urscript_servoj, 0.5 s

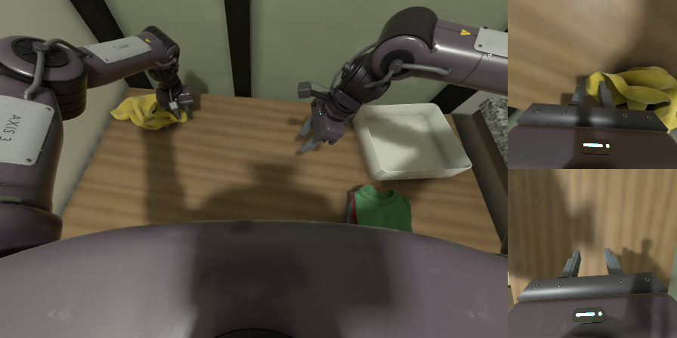R joints 102 55 -104 118 -66 11 67, 427 -137 162, 1 31 -95, 100 -3 0, 45. L joints 88 19 -125 44 -60 21 -46, 639 266 14, 3 2 -100, -20 98 1, 23. Torso joints 713. Base. Head 0 64. Camera 118 0 622, 43 0 -90, 0 -100 0
servoj([1.7741, 0.9560, -1.8118, 2.0606, -1.1591, 0.1953, 1.1637]) # right
rq_move(151) # right
servoj([1.5313, 0.3297, -2.1892, 0.7629, -1.0540, 0.3738, -0.8061]) # left
rq_move(201) # left
set_torso([0.713])
set_base([0.000, 0.000, 0.0000])
set_head([0.0015, 1.1179])

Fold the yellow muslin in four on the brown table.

servoj([1.7733, 0.9530, -1.8123, 2.0557, -1.1588, 0.1965, 1.1620]) # right
servoj([1.5174, 0.3161, -2.1952, 0.7372, -1.0474, 0.3830, -0.8106]) # left
set_base([0.000, 0.000, 0.0003])
